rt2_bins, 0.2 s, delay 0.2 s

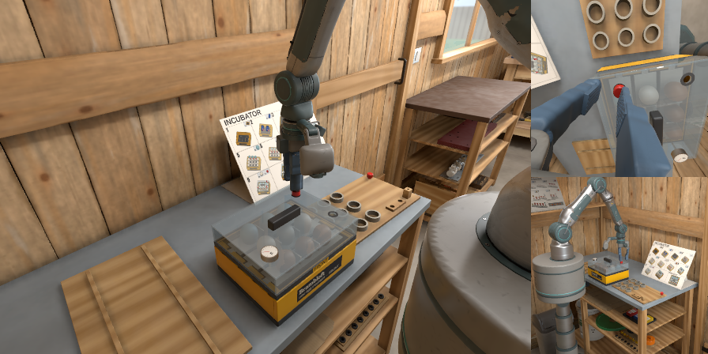R 496 140 1013, 0 1 -100, -99 12 1, 30. Base. Camera -115 449 1420, 82 -30 -49, -37 -93 -5

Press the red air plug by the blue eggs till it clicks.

0 127 128 121 128 128 128 170 128 128 128
